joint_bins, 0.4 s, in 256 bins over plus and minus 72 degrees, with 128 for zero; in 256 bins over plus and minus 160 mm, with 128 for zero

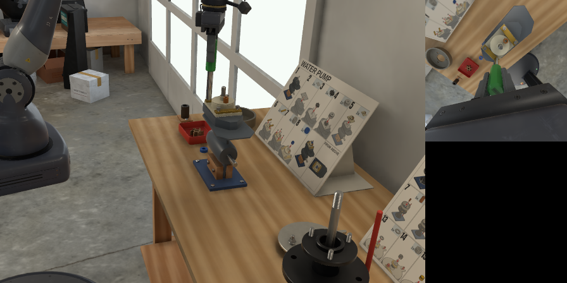R joints 14 33 60 0 88 25, 552 -124 345, -1 0 -100, -63 -78 1, 25. Torso joints 501. Base. Camera -101 -1210 700, 47 77 -43, 86 -51 4

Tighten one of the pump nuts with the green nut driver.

128 128 128 128 128 215 0 128 128 128 128
